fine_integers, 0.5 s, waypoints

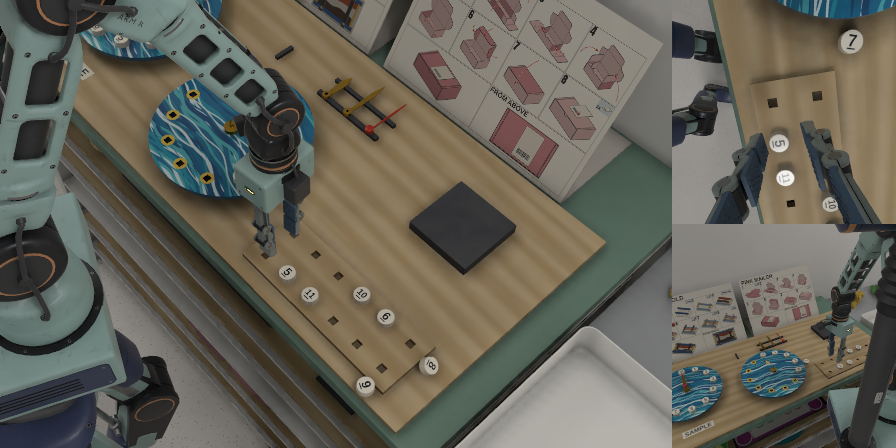R 362 60 102, -1 0 -100, 88 47 -1, 38. Base. Camera 187 -651 1192, 20 53 -83, 94 -35 0
36164,5983,10231,-16126,-26853,42,3828,0,0,0

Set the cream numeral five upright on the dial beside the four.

36352,3309,6528,-16804,-26467,84,3828,10,11,0
